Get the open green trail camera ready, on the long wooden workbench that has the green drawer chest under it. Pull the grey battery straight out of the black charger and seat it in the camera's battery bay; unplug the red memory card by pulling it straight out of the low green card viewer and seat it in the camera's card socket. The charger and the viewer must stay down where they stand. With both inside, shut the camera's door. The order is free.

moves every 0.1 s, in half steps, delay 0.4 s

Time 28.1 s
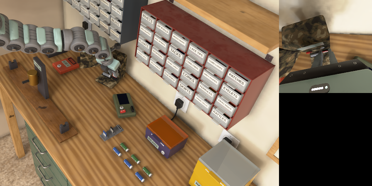C543 R495748552525588540585500447023e426672504

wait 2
R502500500500498500500
R502500502500496500500
R504500502498494500500
R504502502498494500500
R504504502500496500500
R500508500
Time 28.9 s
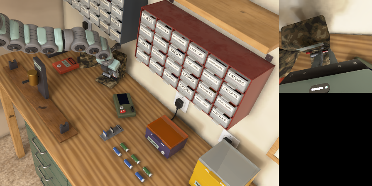C543 R496748552525588541585500448023e427671503

R498512500
R498516500
R496522498
R494530498
R490536495
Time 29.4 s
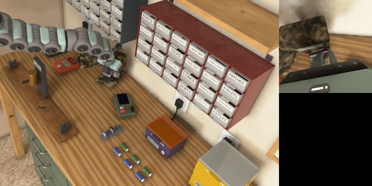C543 R497749552524588541587500450023e429670502

R487542493
R483546491
R483540491
R483534491
hold
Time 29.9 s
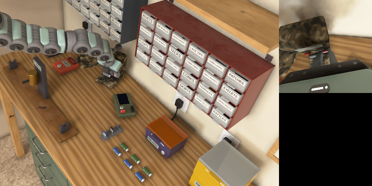C543 R497750553525587543587500450024e429671502

R483532491
hold
R483532491494498504500
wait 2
R485528493
R487524493
R490518495
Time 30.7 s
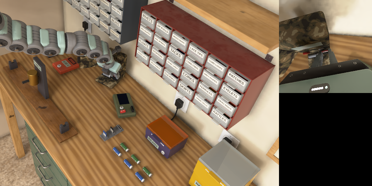C543 R497752553525586543587499450023e428673501

R494510496
R494504498
R494498498
R496496498502500500500
R500496498504500498500
R498500498
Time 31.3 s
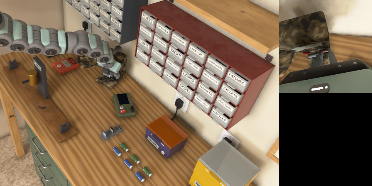C543 R497752553524588542587499451023e430671502

hold
hold
hold
hold
hold
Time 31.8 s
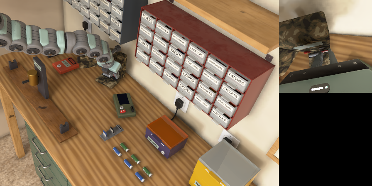C543 R496751552525587543587500451023e428672501

hold
R500502500
R498504500
R498506500
R500506500
R502506498
R500506498
R500504500
hold
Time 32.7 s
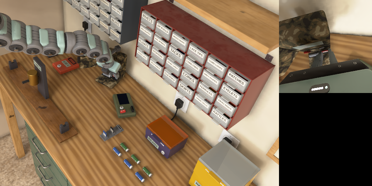C543 R496752552524587543587500451023e428672501

hold
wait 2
R500504500
R500508500
R498510498
R496510496
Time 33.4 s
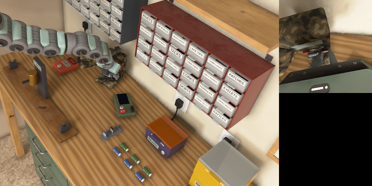C543 R496752552524587543587500451023e429672501

R498504498
R500498500500500500510
R502498500500500500505
R502498502
hold
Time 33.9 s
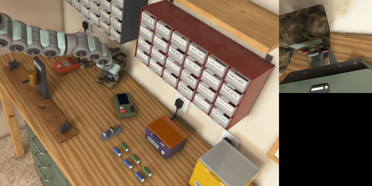C543 R496754552525587543587500451023e429673501

hold
hold
hold
R500492500
R498486500
